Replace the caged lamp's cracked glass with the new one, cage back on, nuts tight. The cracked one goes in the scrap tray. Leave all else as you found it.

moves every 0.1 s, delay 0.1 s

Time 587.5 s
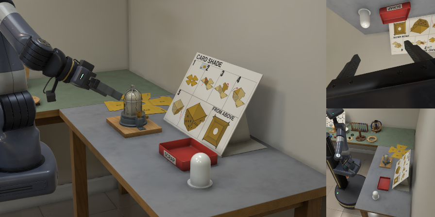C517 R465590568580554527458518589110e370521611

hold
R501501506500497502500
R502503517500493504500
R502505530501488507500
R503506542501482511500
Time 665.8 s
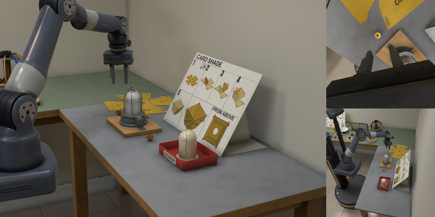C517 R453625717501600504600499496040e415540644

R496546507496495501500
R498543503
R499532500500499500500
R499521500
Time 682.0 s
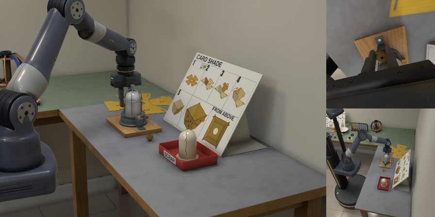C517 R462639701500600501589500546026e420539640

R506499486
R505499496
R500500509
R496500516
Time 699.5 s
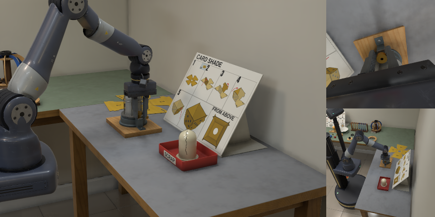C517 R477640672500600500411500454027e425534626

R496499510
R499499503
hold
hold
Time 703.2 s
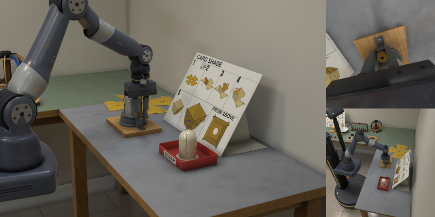C517 R476640673500600500411499454027e425534627

R493499500
R498499488
R503499481
R505500486
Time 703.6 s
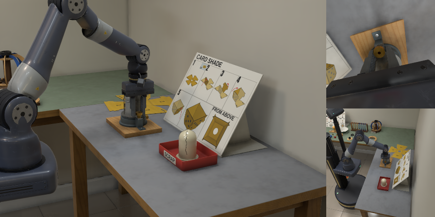C517 R476640673501600501411501454028e424533625

R505500496
R500500508
R494500515
R492499511
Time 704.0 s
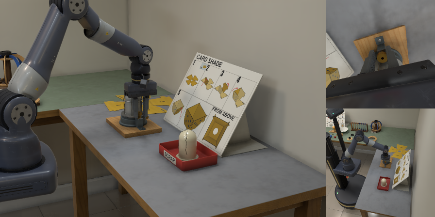C517 R476640673499600500411499454027e425534627

R493499500
R498499488
R503499481
R505499486
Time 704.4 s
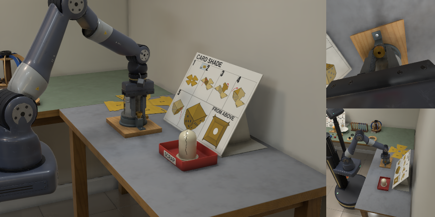C517 R476640673500600501411501454028e424533625

R505500495
R500500507
R494500515
R491499511
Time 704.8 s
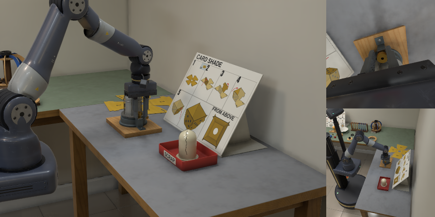C517 R476640673499600500411499454027e425534627

R492499501501499500500
R498499494501493500500
R502499492500487500500
R503499493499490500487
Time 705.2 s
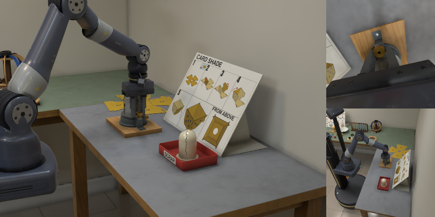C517 R475640674500600501415500448027e424533626

hold
hold
hold
R499500496500505500500
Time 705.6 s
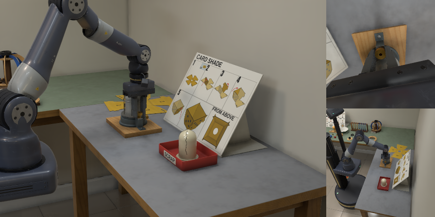C517 R476640673500600500418500443024e424533626

R499500496500516500500
R499500496500522500500
R499500496499523500500
R499500497499521501500
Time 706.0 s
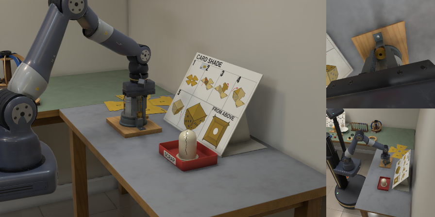C517 R476640673501600501407501463024e424533626

R499500498500516501500
R499500498500510500500
hold
hold
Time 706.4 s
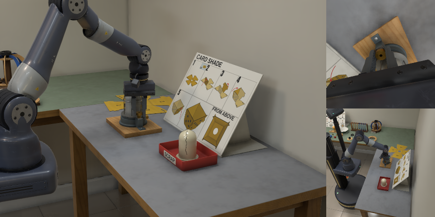C517 R476640673500600500402500482024e424533626

R499500499500508500500
R499500499500514500500
R499500499500515500500
R499500499500514500500
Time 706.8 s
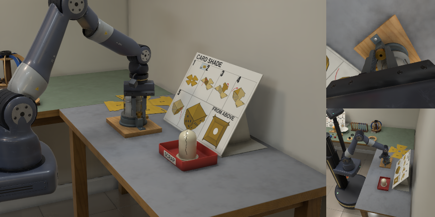C517 R476640673500600500400500494024e424533626

R499500499500509500500
hold
hold
R500500499500502501510
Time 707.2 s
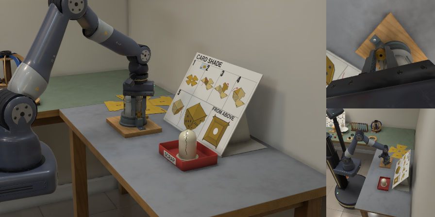C517 R476640673500600500400500504024e424533626

R500500499500502501509
R500499499500501500500
hold
R499497499500500500507
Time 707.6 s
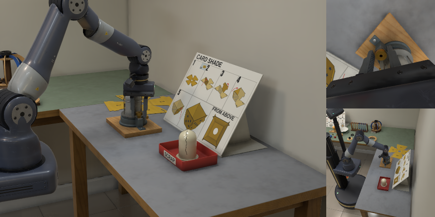C517 R476640673500600500400500505033e425533626

R500490499
R500480499
R499471499500498499500
R497465497500495497540
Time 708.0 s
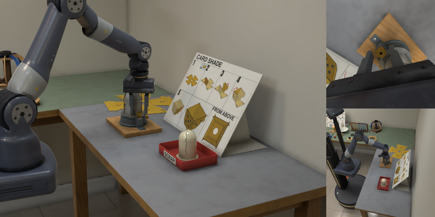C517 R476634673500600500400500505040e422531624

R493465494501488494540
R489468492501480492540
R486474491501476490540
R486480491501475489540
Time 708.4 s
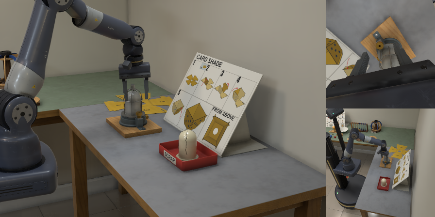C517 R472620670510599502402510482071e410524615

R486484491501475489534
R485486491501475489500
R485487491501475489500
R485487491501474489500
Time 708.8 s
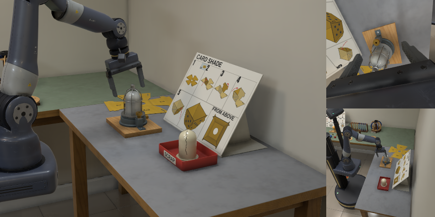C517 R466613667525596511419526448107e398519604

R485487491501474489500
R485486492501475489500
R485483493501475490500
R484479492501475490500
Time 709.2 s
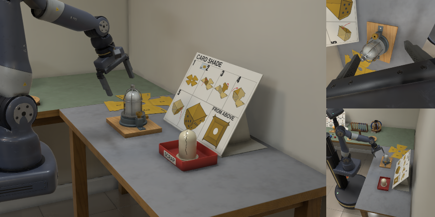C517 R459607663534591524451539422110e386517592

R486473493502478491500
R489469495501482493500
R494473497500489496500
R498479498
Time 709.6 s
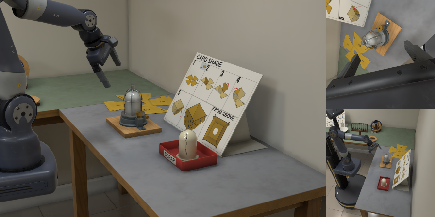C517 R454595660536586536482545412110e376519581

R500488499500499500500
hold
hold
hold
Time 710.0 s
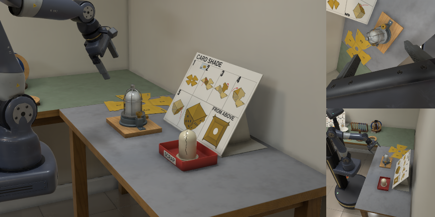C517 R453591660536586537484545412110e375519580

hold
hold
hold
hold
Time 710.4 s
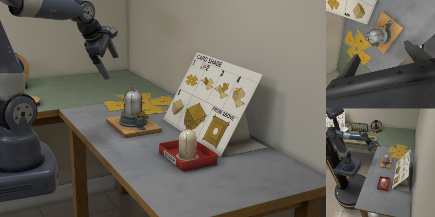C517 R453591660536586537484545412110e375519580

hold
hold
hold
hold
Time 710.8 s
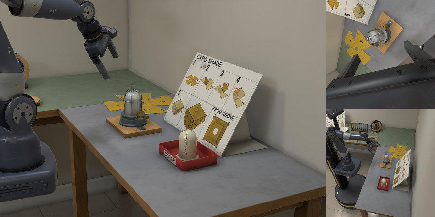C517 R453591660536586537484545412110e375519580

done
